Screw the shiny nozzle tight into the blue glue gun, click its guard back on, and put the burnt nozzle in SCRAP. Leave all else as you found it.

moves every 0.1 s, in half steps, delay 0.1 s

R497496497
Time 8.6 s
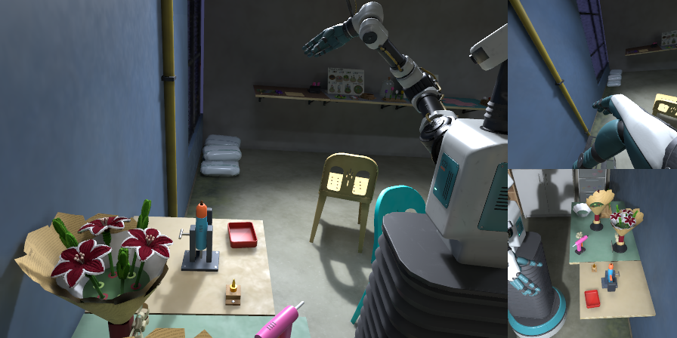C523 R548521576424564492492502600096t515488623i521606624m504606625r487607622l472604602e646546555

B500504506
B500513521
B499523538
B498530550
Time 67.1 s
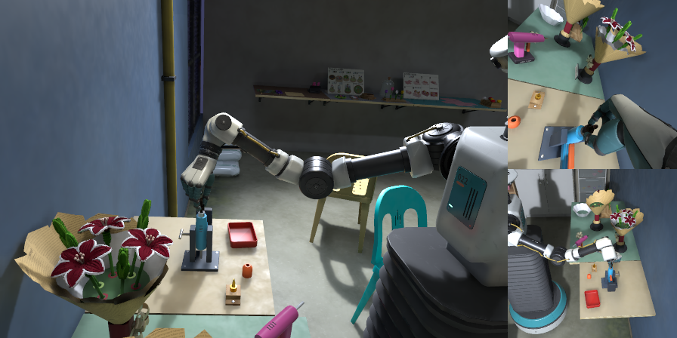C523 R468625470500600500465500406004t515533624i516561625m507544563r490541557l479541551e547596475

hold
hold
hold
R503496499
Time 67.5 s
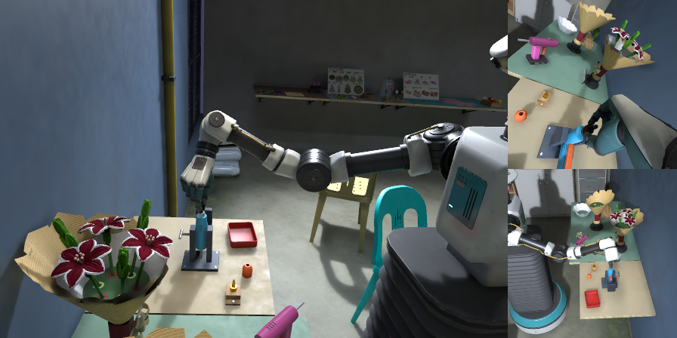C523 R468625470500600500470500405005t515533624i516561625m507545563r490542556l478542550e547594475

hold
R503488499
R506468500500502500500
R510456506497512501500
R518464516491532501500
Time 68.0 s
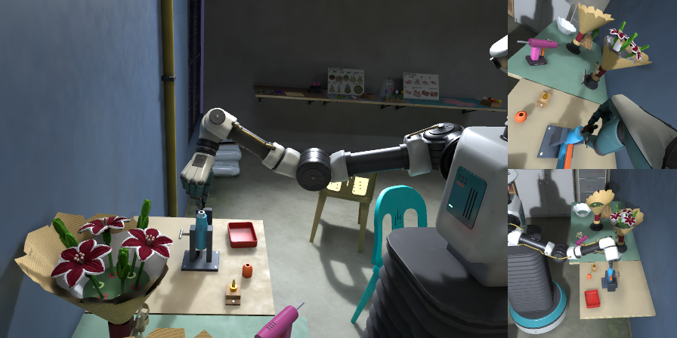C523 R468620471500600499467499406005t515533624i516561625m507545563r490542556l478542550e547594476

R525482525483552500500
R530492533478564500500
R534496535476570501500
R536500534477572499500
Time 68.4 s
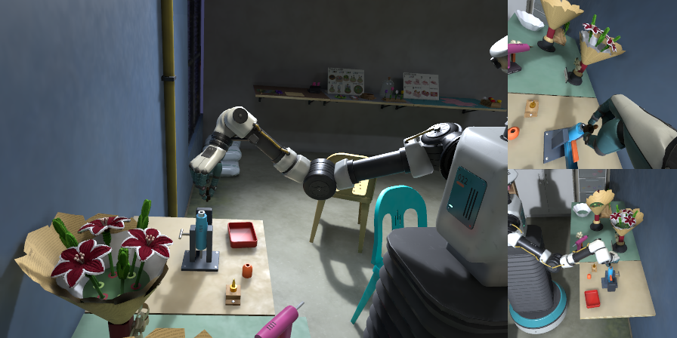C523 R473618477497599487433488426005t515533624i516561625m507545563r490543556l478542550e559608488

R536506534477572499500
R536510534476572501500
R536514534476572501500
R536520534476572501500t503516495i501485495r500501500
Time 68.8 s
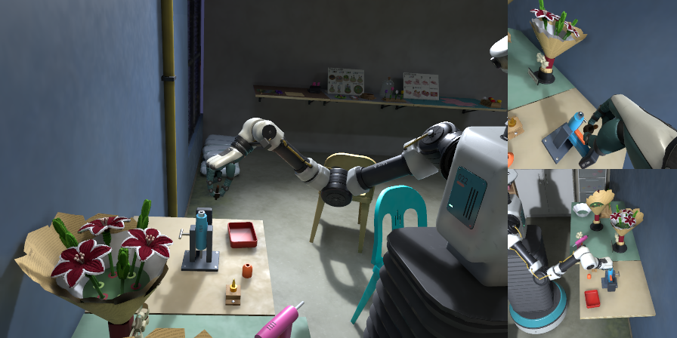C523 R480620483487596476407479469005t515533624i516561625m507545563r490543556l478542550e577619501

R537524532476570501500
R537530532477572499500
R537534532477572499500
R535540531477572499500
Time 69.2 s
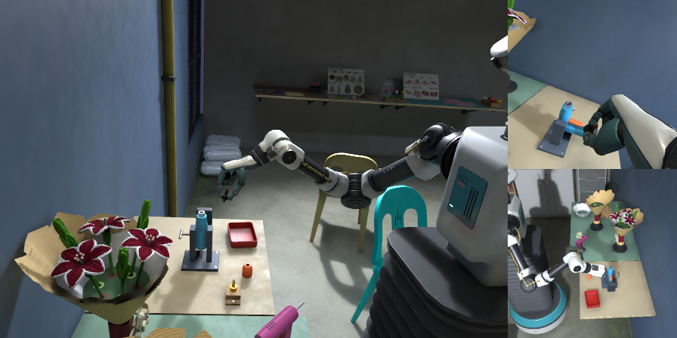C523 R486626490473592470404478519005t516533624i515562625m507545563r490543556l478542550e594625507

R535546531476572501500
R535552531478574502500
R535558531478574500500
R535564531477572499500
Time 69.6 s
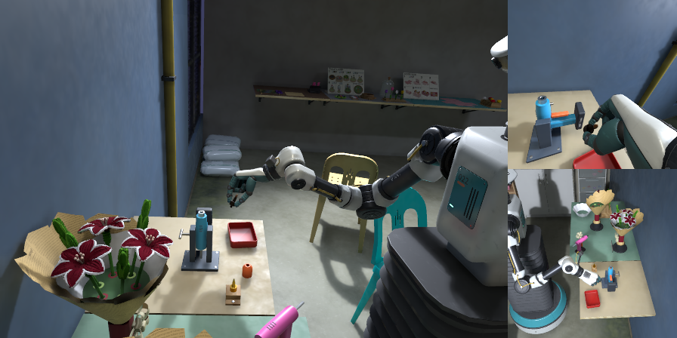C523 R492636497458587473425484565005t516533624i515562625m507545563r490543556l478542550e604634501

R535568531477572499500
R534570528478568500500
R529564524481560499500
R521548517486546499500
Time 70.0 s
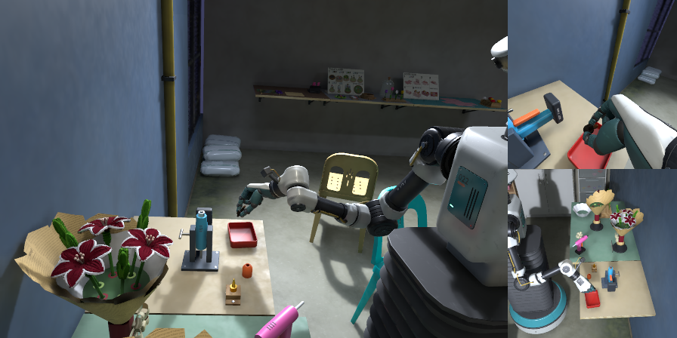C523 R498650503447583482462496592005t516534624i515562625m507545563r490543556l478542550e609641490

R513528511492530499500
R507512505496516499500
hold
Rt501516495
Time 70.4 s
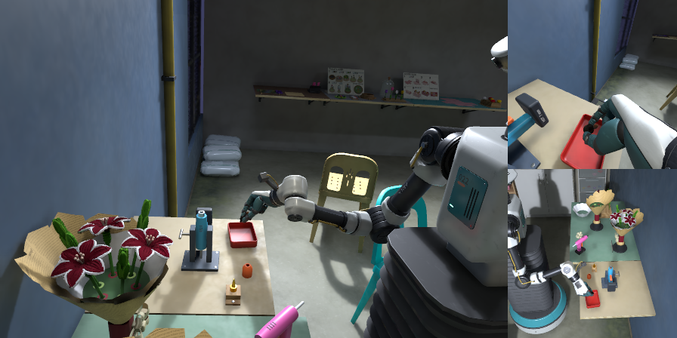C523 R500654505445583486475500597005t516534624i515562625m507545563r490543556l478542550e609642487

hold
hold
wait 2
R498498499
hold
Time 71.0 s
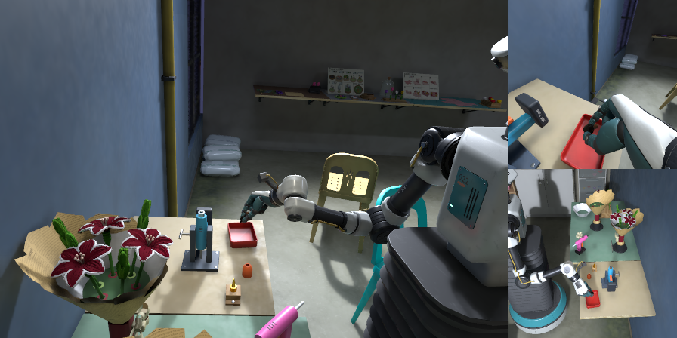C523 R500654505445583486475500597005t516534624i515562625m507545563r490543556l478542550e609642487

hold
hold
R499514497
R495534496
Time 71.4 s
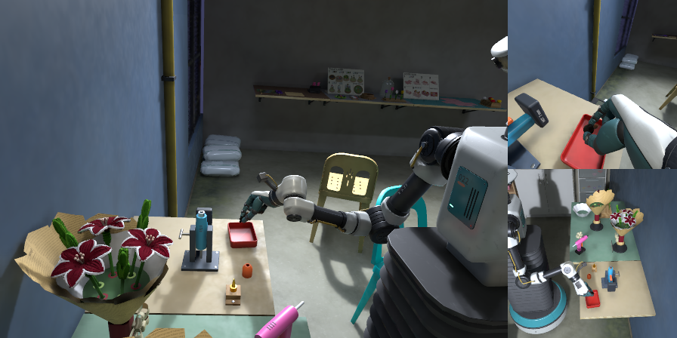C523 R499655505445583486475500597005t516534624i515562625m507545563r490543556l478542550e608642486

R493548495
R491550494
R493546495
R494538498t500512496i502488496
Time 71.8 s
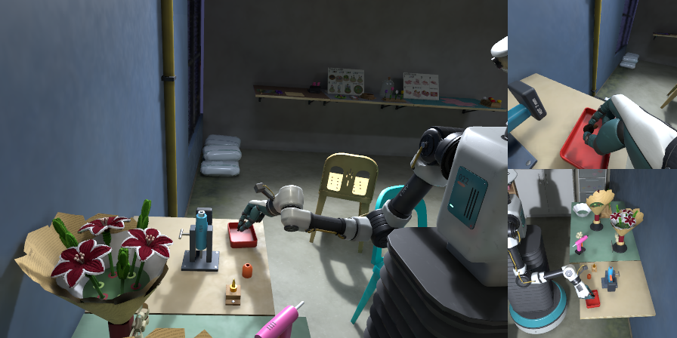C523 R498665504446583486475500597005t516534624i515562625m507545563r490543556l478542550e609643483

R496522499t500504499i501496499
Rt500499500i500501500
Rt501497500i500503500
Rt501495500i500505500
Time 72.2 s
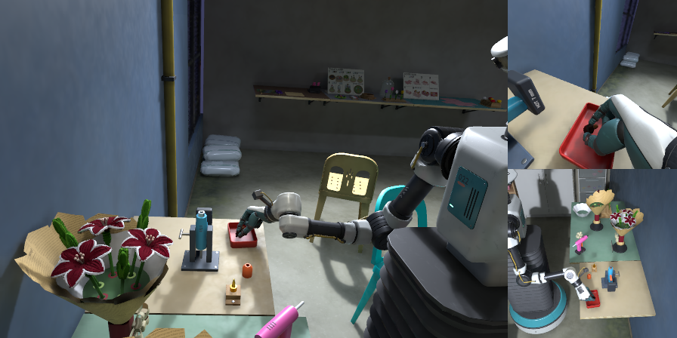C523 R497668504445583486475500597008t516532624i515564625m507545563r490543556l478542550e609644482

Rt500492500i500507500m500498503r500498503l500498504
Rt499494500i499504500m500499506r500499503l500499503
Rr500498506l501498506
Rm500500506r500499504l501499503
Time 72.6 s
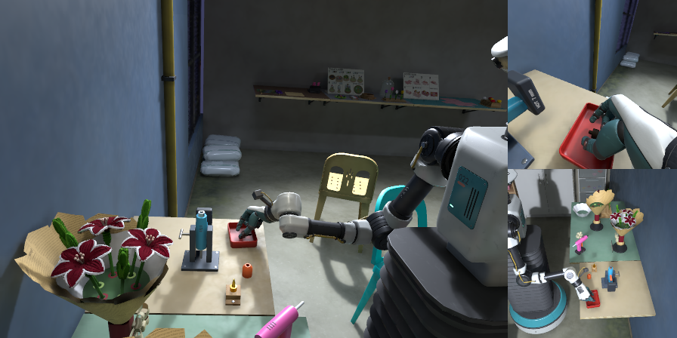C523 R497668504445583486475500597017t515525624i515570625m507544568r490542560l478540554e609644482

Rm500500502l500500502
Rm500500502r500500502l500500502
Rm500500502r500500502
Rr500500502
Rm500500502r500500502l501500502
R504486500t500499500i501501500m500500502
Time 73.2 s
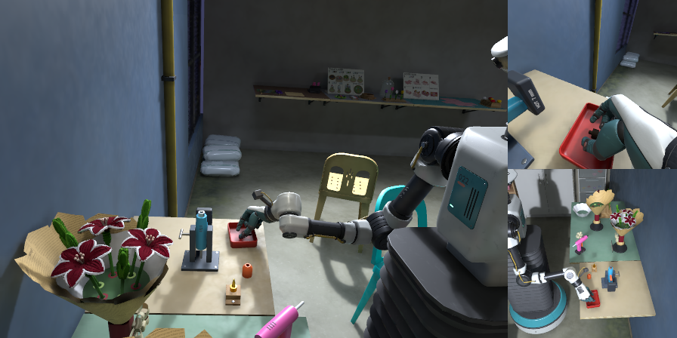C523 R497668504446583486475500597017t515524624i515570625m507543572r490541564l478539558e609644482

R509468499m499500502
R512452496500498500500t500497500i500502500r500499501
R514444491500496500500
R511452477507480498500
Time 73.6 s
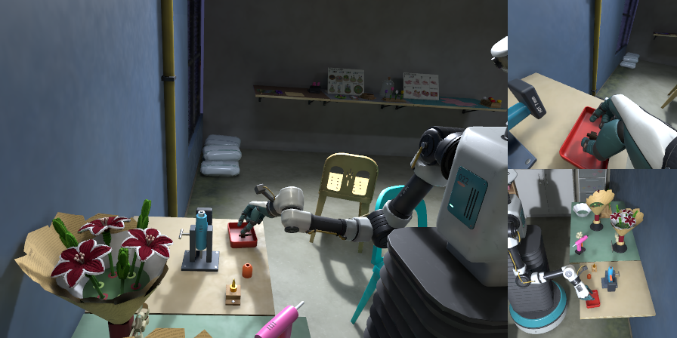C523 R499661504446583486474500597020t515522624i515572625m506543574r490540566l479539559e610643484

R504466452515458495500
R497482432522440494500
R492490422524432494500
R492494417524430494500
